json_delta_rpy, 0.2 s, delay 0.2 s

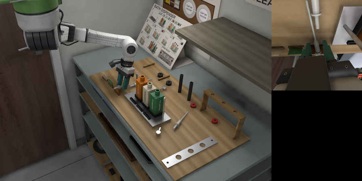R 715 147 45, -25 -4 -97, 17 -99 0, 36. Base. Camera 154 -934 950, 41 68 -61, 86 -51 0

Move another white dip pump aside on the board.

{"arm": {"position": {"x": 0.5, "y": -0.2, "z": -0.7}, "rotation": {"roll": 0.0, "pitch": 0.0, "yaw": -0.2}, "grip": 0.07}}
